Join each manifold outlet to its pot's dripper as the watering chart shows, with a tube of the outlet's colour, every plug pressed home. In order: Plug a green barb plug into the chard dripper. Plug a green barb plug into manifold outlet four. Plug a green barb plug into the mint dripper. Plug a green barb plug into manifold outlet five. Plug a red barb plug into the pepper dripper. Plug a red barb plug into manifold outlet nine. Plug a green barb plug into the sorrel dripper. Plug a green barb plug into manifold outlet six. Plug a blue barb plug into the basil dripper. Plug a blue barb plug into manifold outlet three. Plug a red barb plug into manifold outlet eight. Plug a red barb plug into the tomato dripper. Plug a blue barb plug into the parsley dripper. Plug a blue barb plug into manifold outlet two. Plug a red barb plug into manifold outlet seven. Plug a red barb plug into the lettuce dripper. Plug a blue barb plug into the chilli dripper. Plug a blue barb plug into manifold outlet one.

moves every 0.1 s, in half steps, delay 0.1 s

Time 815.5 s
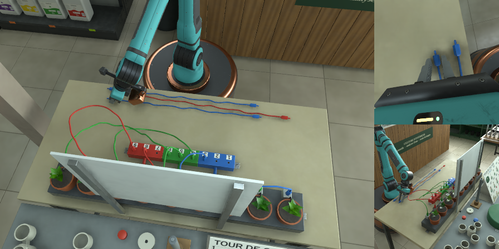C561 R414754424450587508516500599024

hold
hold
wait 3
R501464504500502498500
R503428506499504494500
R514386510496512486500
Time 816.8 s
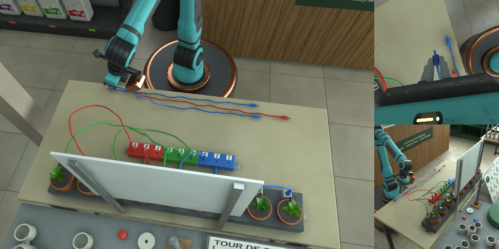C561 R424726419472595509533501594014

R612426395474544448500
R611426392469546446500
R611426390463548445500
R608428386458550446500
R595434377452552449500
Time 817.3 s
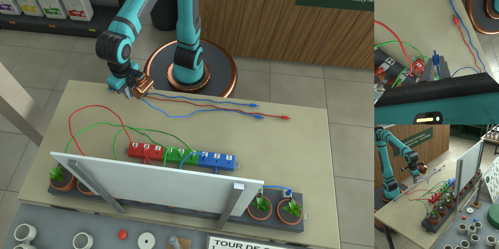C561 R448710396510599491563501578014

R579444365448552453500
R552458349444552457500
R529474337441550461500
R508484329442548468500
R500496330444546473500
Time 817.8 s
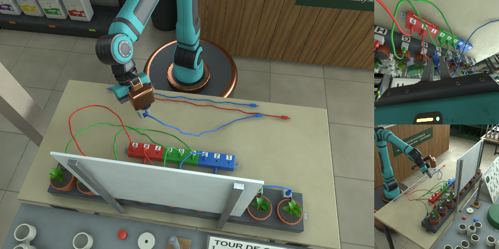C561 R462701364529580448588500548014

R498520342447542480500
R499554360454538485500
R500594404463530491500
R501622448475520494500
R500622485486512497500
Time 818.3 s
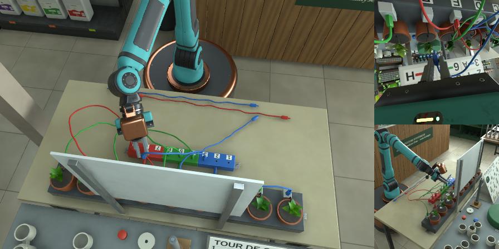C561 R462711334519554418597500523014

R498600500
R499564504
R500534502
R502512502
hold
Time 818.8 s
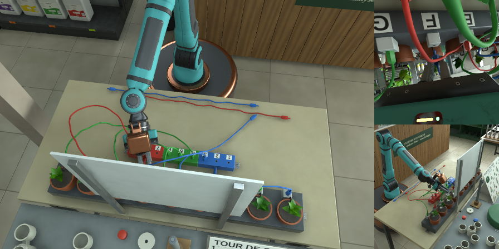C561 R461728333517550415598500519014

hold
hold
hold
hold
hold
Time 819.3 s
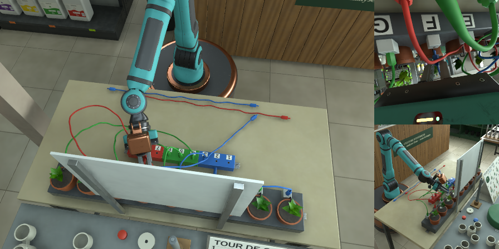C561 R461728333517551415598500519014

R502502502
R502506502
R502510500
R502512500
R502512500
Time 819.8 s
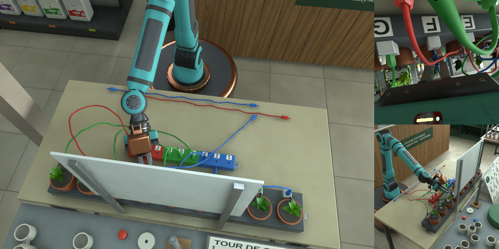C561 R461730333517551415598500519014

R502512502
R501512504
R502514502
R500516502
R500518502
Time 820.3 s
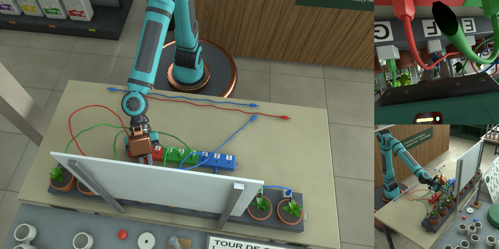C561 R461732333517550415598500519014

R500520502
R502524502
R502524502
R502518502
R502514502
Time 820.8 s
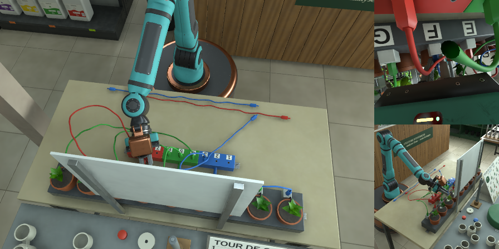C561 R461733333517549414598500519014

R500510502
R500506502
R500500502
hold
hold
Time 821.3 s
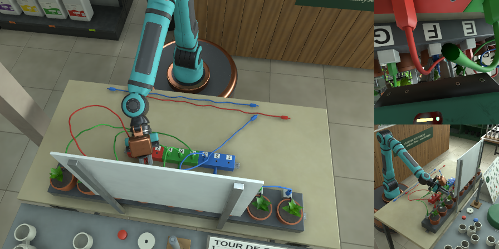C561 R461733333517550415598500519014

hold
R502498502500500502510
hold
hold
R500498502
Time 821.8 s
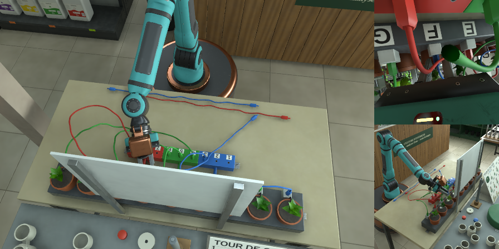C561 R461733333517550415598500519024

R499496504
R496476518
R495448534
R496408540502502500500
R498382532506504501500
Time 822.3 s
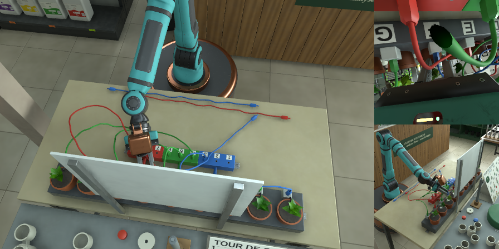C561 R461728336517550415598500519024

R499376524510508502500
R500384522514510503500
R501396543518514503500
R499408569524518502500
R499432609530522502500
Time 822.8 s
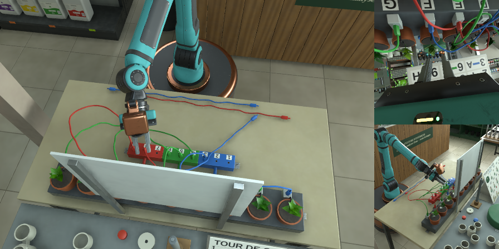C561 R461704343510558419599500513024

R498460641536526502500
R505488659542532501500
R519504665546534498500
R555518646550538496500
R591530619552538493500
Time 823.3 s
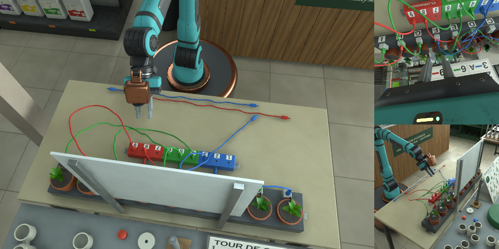C561 R462698374495579438600499491024

R627542584553538490500
R645548559552538486500
R653552545553538483500
R657552542552538480500
R659552543550538475500
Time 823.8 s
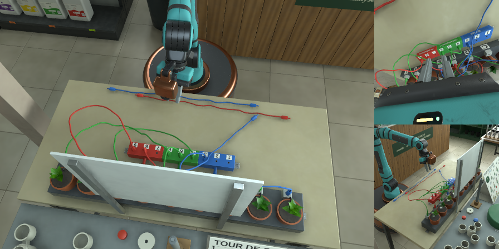C561 R490707390490596475592500462024

R662552544549538472500
R662554547547538469500
R663554547546536468500
R661554547541534467500
R662552547537532466500
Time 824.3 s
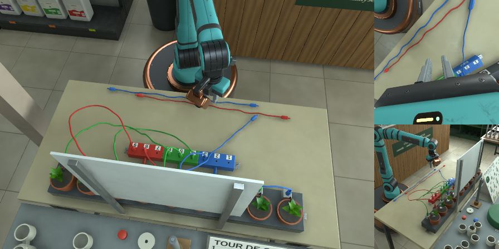C561 R524718399507599509578500437024

R661552549531532466500
R661552548529530467500
R652560535523526470500
R638570515521522473500
R598572487513516477500
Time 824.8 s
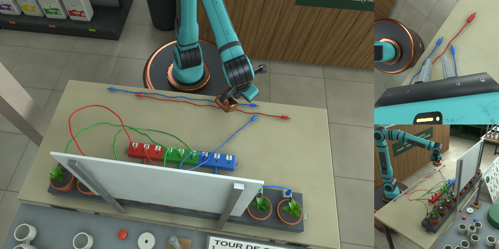C561 R558730408532591526562501421024

R551566466509510484500
R514546463
R500526476
R500510490
hold
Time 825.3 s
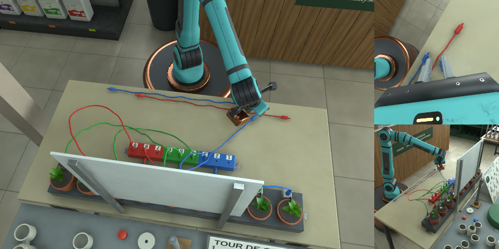C561 R567742402540587529557501418024

hold
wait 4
R498496503
hold
hold
hold
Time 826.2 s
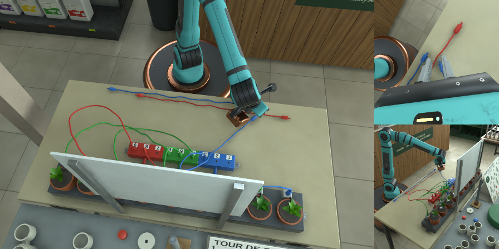C561 R567742402541587528557500418024

R483516486500490500500
R470534470500482500500
R470554469500482500500
R483560482
R494546498
R496528502
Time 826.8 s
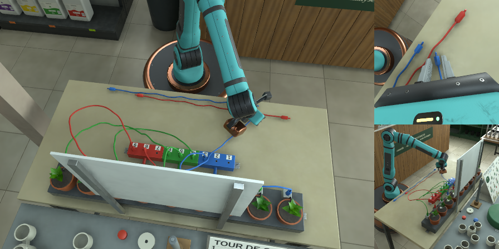C561 R563751398538587532564500423024

R497510503
R499502502500500500475
hold
R499500502
hold
